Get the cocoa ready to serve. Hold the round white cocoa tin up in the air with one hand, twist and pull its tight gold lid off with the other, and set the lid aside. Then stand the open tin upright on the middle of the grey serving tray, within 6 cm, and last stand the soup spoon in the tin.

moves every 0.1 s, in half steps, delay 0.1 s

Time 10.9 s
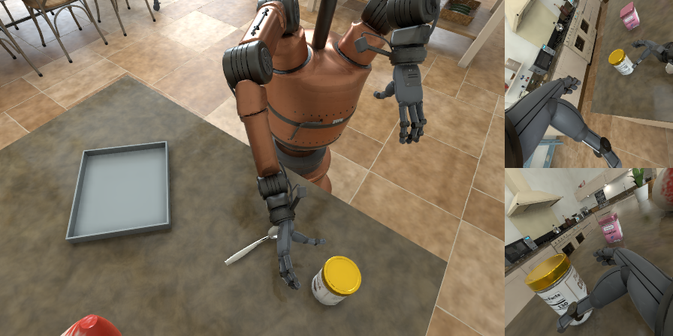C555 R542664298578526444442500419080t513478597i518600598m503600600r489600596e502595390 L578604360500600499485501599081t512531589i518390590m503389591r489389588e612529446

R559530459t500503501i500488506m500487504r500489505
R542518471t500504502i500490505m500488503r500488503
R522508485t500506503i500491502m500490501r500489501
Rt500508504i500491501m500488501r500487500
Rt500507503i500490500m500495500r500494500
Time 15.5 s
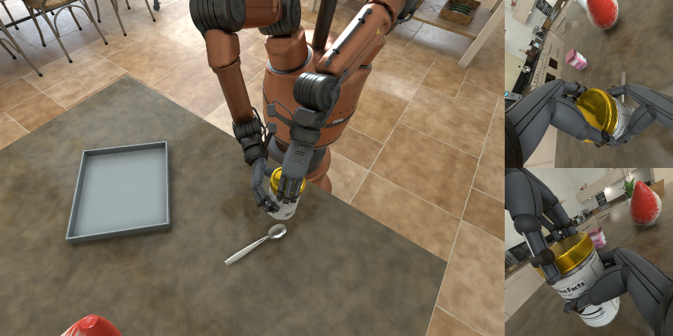C555 R525650337580526445444499417070t511494604i518577606m503577606r490578602e485570404 L524634337499600502526499597078t513509603i518418605m503418605r489422602e580565415

L500500500498470500500t503442495
L500500500498464500500t505440495i498534495m500524496
L500498500500464498500t509440496i497533496r500509500
L502498500500466498500t513439497i496532496m499523497
R496498499502504500500t507554495i499467494r500490500 L502496500500470500500t517439497
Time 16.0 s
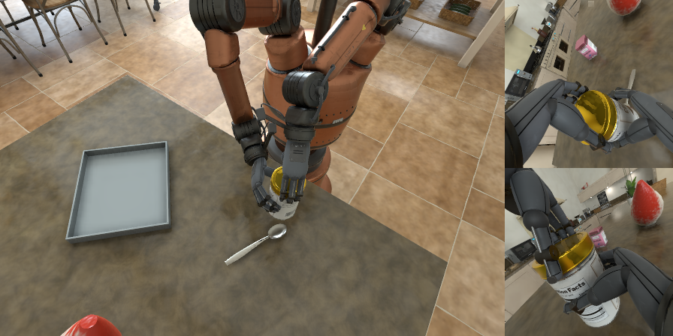C555 R525650337581525447445499416070t511493604i518576606m503577606r490577602e485570405 L524633336499600502500498600078t502511601i521422605m505419605r490422602e573567418

L502496500500474500500t520439497
L502492500500476498500t522439497m498523497
L502492500500478498500t523439496
L500490502500482498500t523439496
L501488502500484500500t522439495
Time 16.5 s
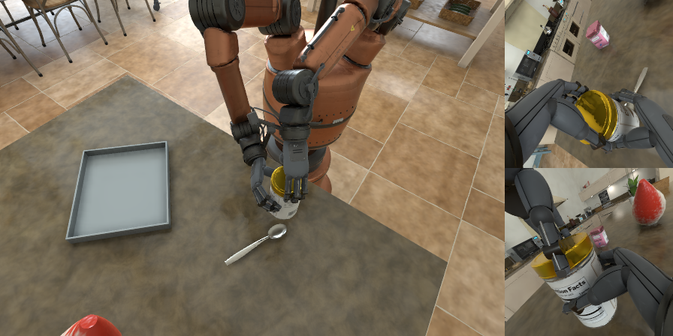C555 R525649337581526448446500416070t512493604i519575606m504576606r490576602e485570405 L524633336499600502484498599079t505511602i521421605m505419605r490422602e570570419

L501488502500484500500
L501486502t521439494i495533495m497523496
L500486502498490500500
L500484500
L500482500500492500500
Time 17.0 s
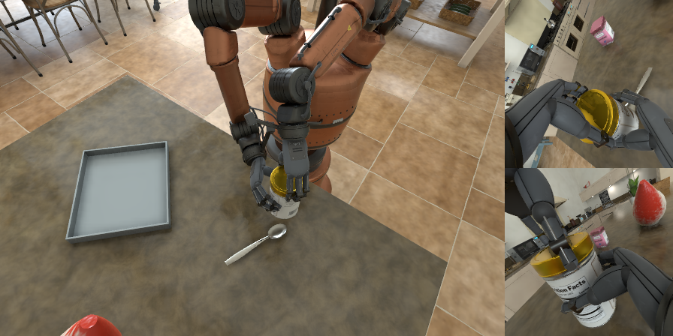C555 R525649337582525448446499416070t514492604i520575606m504576606r490575602e485570405 L524632336499600501478498598079t512511603i519420605m504419605r489422602e568571419

L502480500
L501480502
R501508502 L500478502
Ri498468494r501492500 L500492502t493443495i501536495m503520497r501508500
L500492502t485444496i502537496
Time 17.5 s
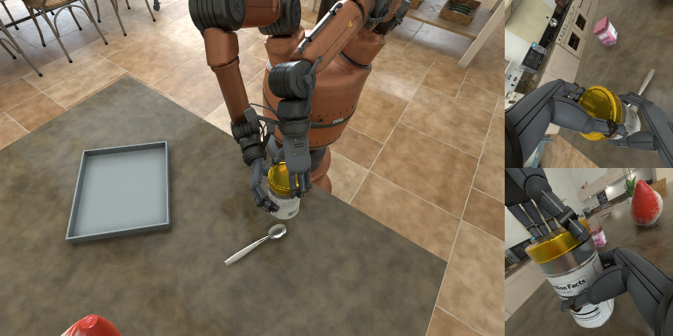C555 R525650337580526446444500417070t517493604i518576606m503575606r489574602e485570405 L524628336499600501476498597074t535507602i514419604m499422605r488428602e568570419

Rt499554495r502492500 L500488502t482444496r502507500
L500484500t480443495m504520497
Rt497554495 L500480500t480442495r503507499
L500480500t482442495i501536496r503507499
L500486502t485442494m503522497r503508499
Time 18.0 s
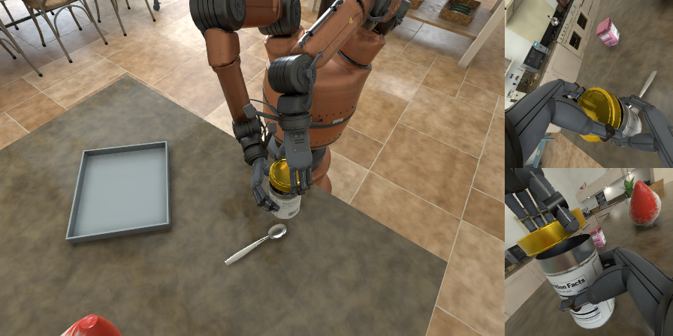C555 R525650337580526445443500418070t518493604i517576606m503575606r489574602e485570405 L524625336499600501475498597077t523510603i516419605m501420605r488426603e568570419

Rt497554495 L501494502
Lt494441495i500534496r503509500
Rt496554495
R498498501500502500500 Lt501441496
R478494505500506500500e487496511 Lt504441496
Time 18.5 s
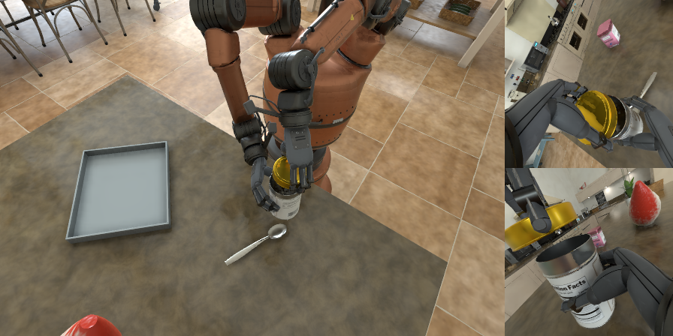C555 R525650337580526445443500418070t515493604i517576606m503576606r489575602e485570405 L524623336499600501475498597079t505511602i519421605m504419605r490421602e568570420

R456488512500510500500 Lt506441497i497532496
R429484520500518502500 Lt508441497r501510500
R408480523500524502500t498553495
R397480524501526502500 Lt508441497r500510500
R395484526501526502500 L500502502
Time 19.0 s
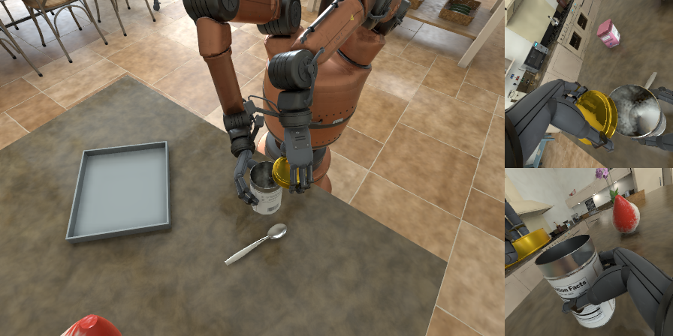C555 R507646340570527434431499427070t513493604i517576606m503576606r489575602e479564412 L524623336499600501475498597079t509511603i519421605m504419605r490422602e568570420

R394488528501526502500 L495516511
R393492525500528502500 L491534527
R393494525500528502500e474494529 L488556542498500500500t504441497i498533496r501509500
R393498525501528502500e475498527 L487572554e487482519
R395502526501528502500 L483582562
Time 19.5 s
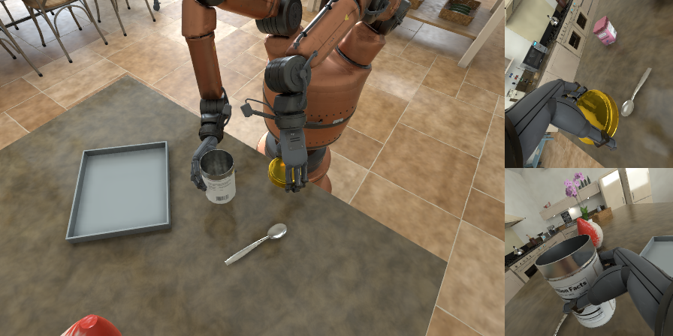C555 R481644346553529420417498445070t512493604i517576606m503576606r489576602e474562419 L523630341499600501475499597079t512512603i518421605m503419605r489423602e567567422

R395506526501526504500 L483584562
R395510526499526504500 L483586562499500498500
R395516524500528502500 L481586561
R395518524501528502500 L481586561
R397522524501528502500 L484586556t501442497m501522497
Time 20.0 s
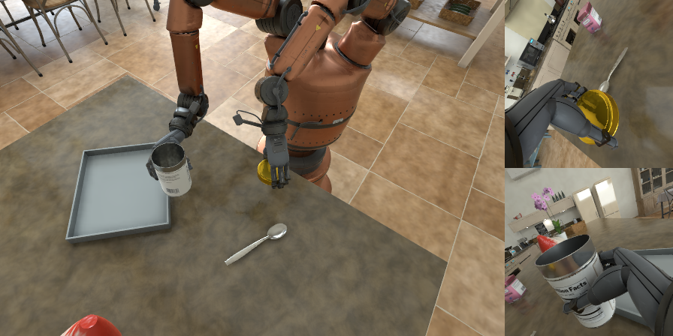C555 R451647352530530410406496467070t512493604i517576606m503576606r489576602e469564423 L518654357500600500475500597079t514512603i518421605m503420605r489423602e559568429

R400524523500526502500e476532506 L489592545
R400528523501526502500e474538506 L493592529
R400530523501526502500 L496576516
R408532521500524502500 L499554504t500442497
R430526516500520502500 L500534500
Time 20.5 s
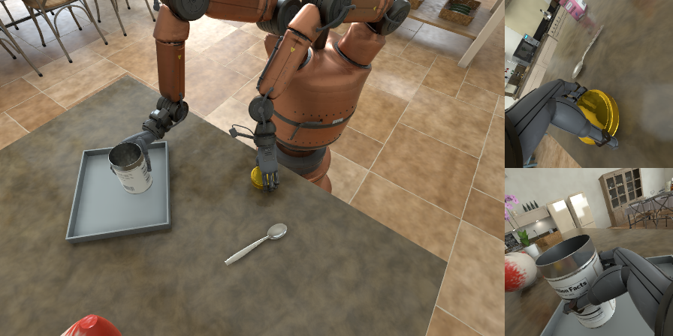C555 R420655359505532405400494493070t512493604i517576606m503576606r489576602e462575424 L515678367500600500475500597079t514512603i518421605m503420605r489423602e548581433

R452518513501514502500t500552496i499467494r502491500e480526514 L502522500
R474508504502508500500e483512519 Lt499442497m502521498r502509500
R490502500 L501520502t502439495i499535495m501520498r501508500
hold
R502500499
